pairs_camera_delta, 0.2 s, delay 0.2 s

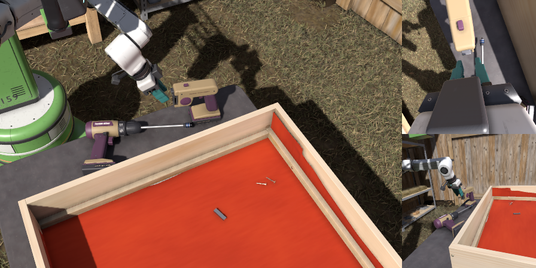R -122 -128 1378, 44 45 78, 21 79 -58, 30. Camera 1178, 4 -60 -80

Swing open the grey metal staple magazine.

position x=+17 y=+2 z=+8 rotation rx=+1.1 ry=+3.0 rz=-2.2 grip=-1
